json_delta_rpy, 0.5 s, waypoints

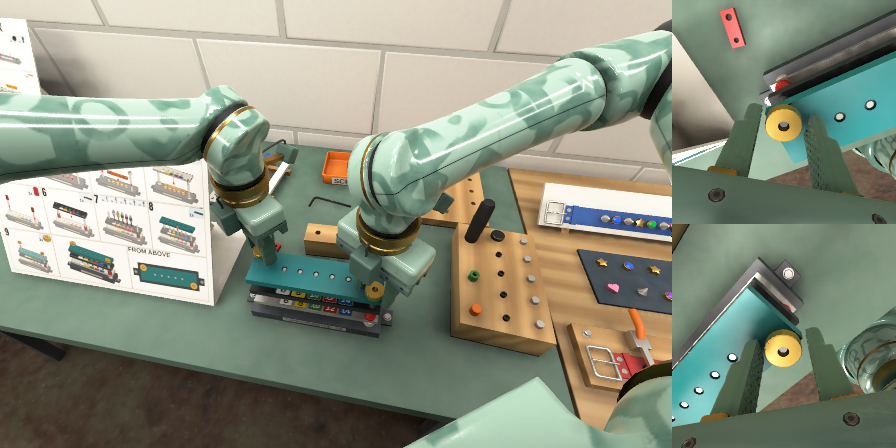R 322 -167 128, -2 1 -100, -91 -42 1, 36. L 455 -33 129, 0 0 -100, -95 -32 0, 36. Base. Head -22 49. Camera 134 -30 525, 61 -25 -75, -38 -93 0

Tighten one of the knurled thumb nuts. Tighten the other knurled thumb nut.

{"right": {"position": {"x": -0.2, "y": 0.2, "z": -0.7}, "rotation": {"roll": 0.3, "pitch": -1.1, "yaw": 56.1}, "grip": 0.00}, "left": {"position": {"x": -0.2, "y": 0.1, "z": 0.1}, "rotation": {"roll": 0.2, "pitch": -0.4, "yaw": 56.0}, "grip": 0.00}, "head": {"pan": -0.2, "tilt": 0.0}}
